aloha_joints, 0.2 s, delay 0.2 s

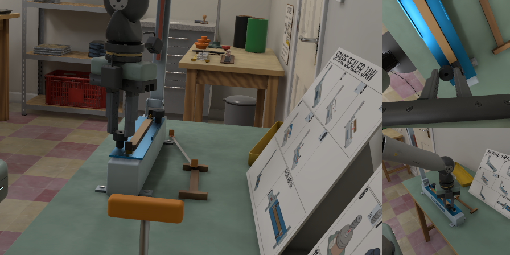R joints 11 5 0 115 0 60 -76, 437 -72 103, 0 0 -100, 91 -41 0, 26. Torso joints 369. Base. Camera 624 -1091 360, -6 97 -23, 99 8 7
[0.184, 0.092, 0.003, 2.004, 0.002, 1.044, -1.333, 0.23, 0.369, 0.000, 0.000, 0.000]

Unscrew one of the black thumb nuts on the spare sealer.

[0.231, 0.088, 0.051, 2.008, -0.006, 1.043, -2.236, 0.00, 0.369, 0.000, 0.000, 0.000]
